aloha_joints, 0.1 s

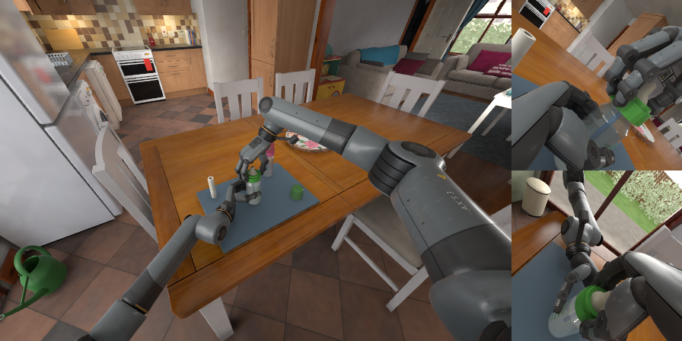R joints 78 41 -64 66 120 -81 -72, 625 -64 147, 0 0 -100, -34 94 0, 47, tips 16 15 123, 26 78 125, 6 79 124, -13 40 62. L joints 18 18 -29 85 -149 7 -101, 625 -63 78, 36 -92 -13, -93 -36 0, 47, tips 18 -15 123, 26 -78 125, 6 -79 124, -15 -79 121. Torso joints 595. Base. Head -7 40. Camera 135 -10 579, 76 -10 -64, -13 -99 0
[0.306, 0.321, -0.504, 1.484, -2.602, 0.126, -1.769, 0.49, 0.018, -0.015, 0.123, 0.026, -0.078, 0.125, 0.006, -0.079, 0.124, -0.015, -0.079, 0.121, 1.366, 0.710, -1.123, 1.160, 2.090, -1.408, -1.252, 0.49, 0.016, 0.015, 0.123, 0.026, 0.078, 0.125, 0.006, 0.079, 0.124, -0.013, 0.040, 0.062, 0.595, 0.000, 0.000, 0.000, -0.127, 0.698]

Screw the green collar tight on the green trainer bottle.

[0.304, 0.318, -0.499, 1.490, -2.602, 0.133, -1.771, 0.33, 0.024, -0.070, 0.098, 0.023, -0.043, 0.113, 0.006, -0.059, 0.118, -0.015, -0.069, 0.119, 1.369, 0.899, -1.230, 1.459, 2.023, -1.062, -0.792, 0.34, 0.019, 0.039, 0.118, 0.025, 0.066, 0.122, 0.006, 0.067, 0.121, -0.013, 0.040, 0.059, 0.592, 0.000, 0.000, 0.000, -0.128, 0.698]
